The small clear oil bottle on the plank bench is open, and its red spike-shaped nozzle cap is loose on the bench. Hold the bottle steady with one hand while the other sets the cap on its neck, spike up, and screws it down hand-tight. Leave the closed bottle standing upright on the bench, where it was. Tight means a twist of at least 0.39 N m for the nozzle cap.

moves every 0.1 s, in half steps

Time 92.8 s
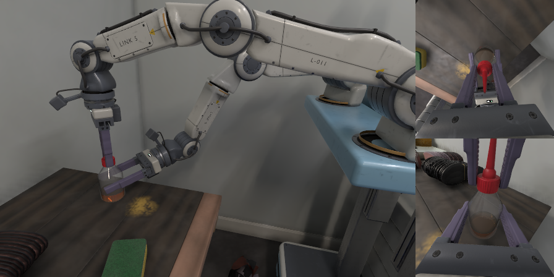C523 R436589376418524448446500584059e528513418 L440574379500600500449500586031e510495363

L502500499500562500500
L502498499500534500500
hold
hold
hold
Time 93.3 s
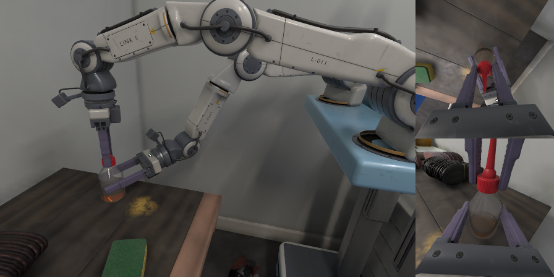C523 R436589376418524448446500584059e528513418 L440574379500600500472500596030e510495363

L500498500500506500520
hold
hold
hold
L500496500
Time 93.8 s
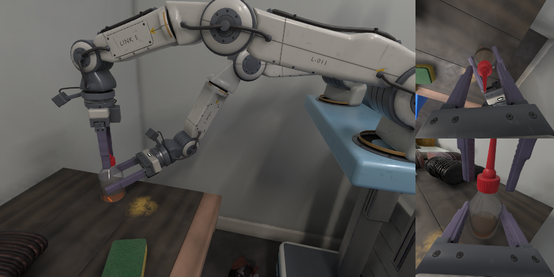C523 R436589375420524446444500583059e528513419 L440574379500600500474500597050e510495363

L500478500
L500452500501500502507
L500420500
L500400500501500502505
L500396500
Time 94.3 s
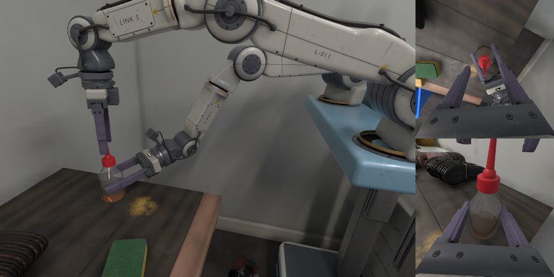C523 R436589375420524446444500583059e528513419 L440563379499600500474499597060e512489362

L500408500
L500440500
L500470500500500500500
hold
hold
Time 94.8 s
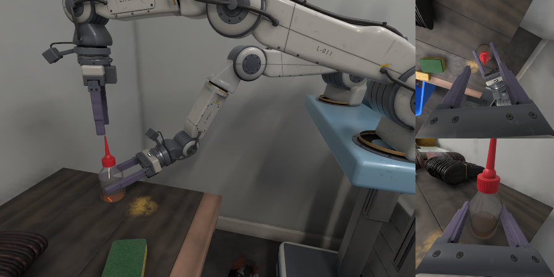C523 R436589375420524446444500583059e528513418 L440551379499600501474499597060e512487362

hold
R483488505 L510494499502494508500
R465478509 L522488496504490514500
R442478516 L537478492506482523500
R427488520 L547474489508478529500
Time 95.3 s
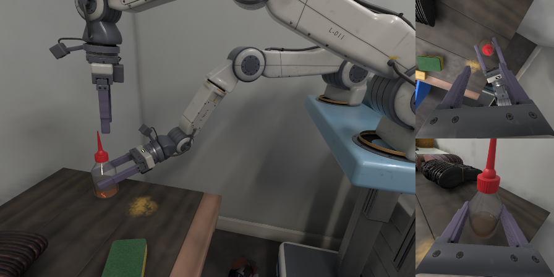C523 R430587377420525445444500583059e528514420 L443549378490599502468494595060e518475361

R429506521 L555470487511474532500
R445516517 L559470488513472534500
R468518511 L553474488514476529500
R485512506 L543480490512480522500
L527486493508488514500
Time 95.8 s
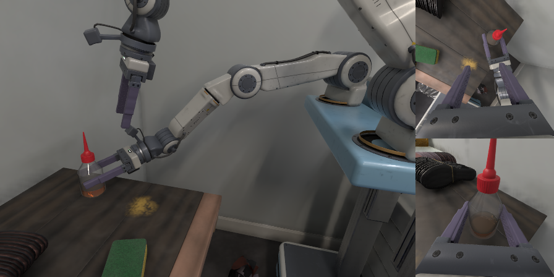C523 R421589379420524446444500583059e528527423 L454544376469595508455478587060e537452356

L515494496
L506498498501498502500
hold
hold
hold
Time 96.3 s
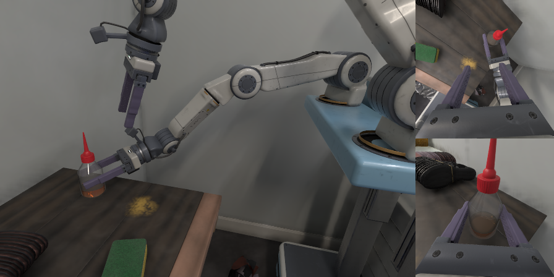C523 R421589380420524446444500583059e528527423 L455543376467594508454477586060e540450356

R500500500500500500521
hold
hold
hold
R507498504
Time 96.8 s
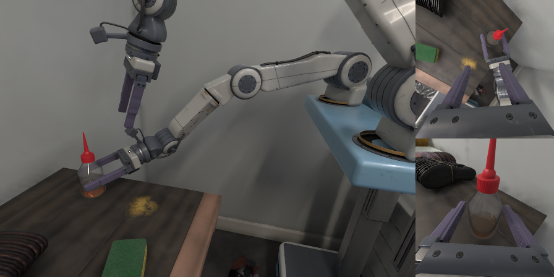C523 R421589380420524446444500583080e528527423 L455543376467594508454477586060e540450356

R528492519
R554480537
R579468555502500499500
R596454563503500495500
R599440566506500490500
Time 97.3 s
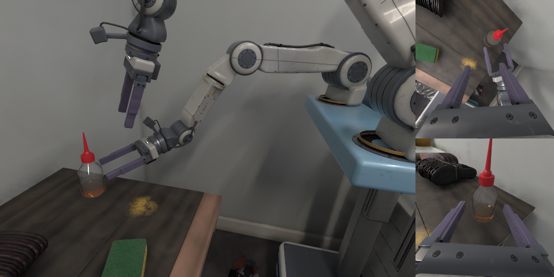C523 R434584389420526446444500583080e527510426 L455543376467594508454477586060e540450356

R593432560507500488500
R576436550509500487500
R555452535508498490500
R531472521
R515488508
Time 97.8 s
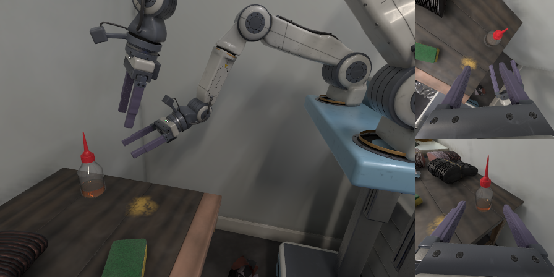C523 R447574397422534448444500583080e532488432 L455543376467594508454477586060e540450356

hold
hold
hold
hold
hold
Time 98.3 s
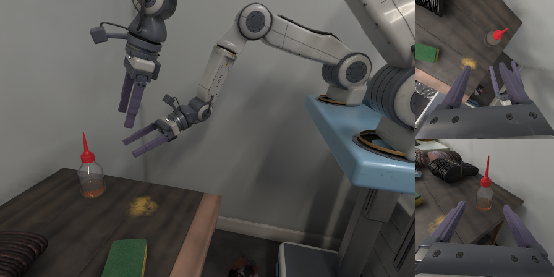C523 R447573397422534447444500583080e532487432 L455543376467594508454477586060e540450356

hold
hold
hold
hold
hold
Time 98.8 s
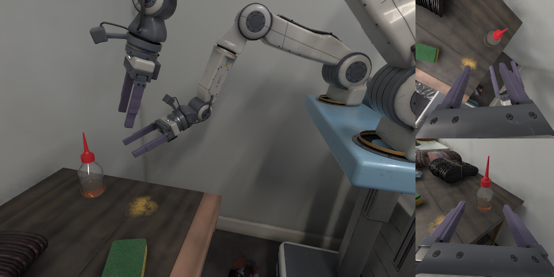C523 R447573397422534447444500583080e532487432 L455543376467594508454477586060e540450356

done
